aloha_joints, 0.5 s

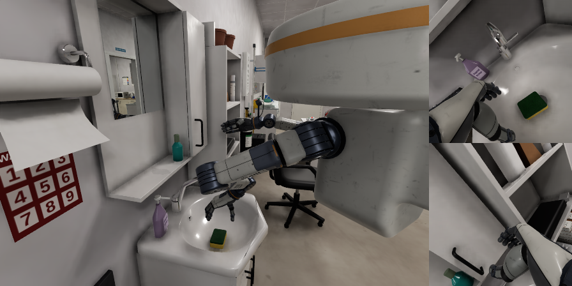R joints 70 22 -65 75 -127 24 -85, 637 67 1165, 20 94 -27, 98 -21 0, 52, tips 15 13 124, 21 80 125, 4 80 126, -13 81 122, -27 83 109. L joints 54 47 -95 104 22 -85 121, 419 224 820, 1 0 -100, -69 -73 -1, 83, tips 15 2 124, 21 -96 125, 4 -96 125, -13 -96 122, -27 -95 107. Torso joints 641. Camera -251 609 1375, 85 -45 -27, -48 -88 -2
[0.942, 0.812, -1.653, 1.821, 0.379, -1.479, 2.112, 0.87, 0.015, 0.002, 0.124, 0.021, -0.096, 0.125, 0.004, -0.096, 0.125, -0.013, -0.096, 0.122, -0.027, -0.095, 0.107, 1.220, 0.388, -1.127, 1.304, -2.221, 0.424, -1.482, 0.54, 0.015, 0.013, 0.124, 0.021, 0.080, 0.125, 0.004, 0.080, 0.126, -0.013, 0.081, 0.122, -0.027, 0.083, 0.109, 0.641]

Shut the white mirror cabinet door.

done
